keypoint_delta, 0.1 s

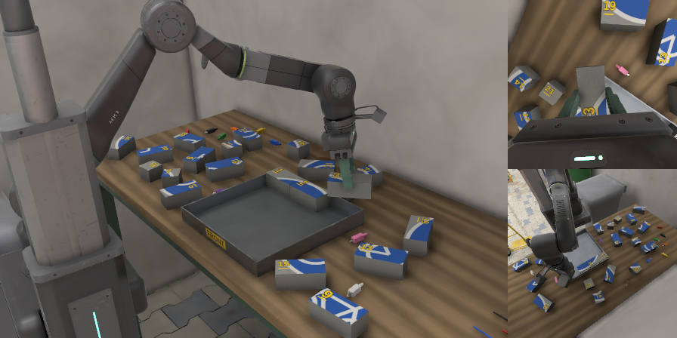R 176 594 1158, 14 99 -4, -26 0 -97, 48. Camera 1555, -3 43 90, 100 7 0

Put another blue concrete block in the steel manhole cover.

R485501502509501474482501508
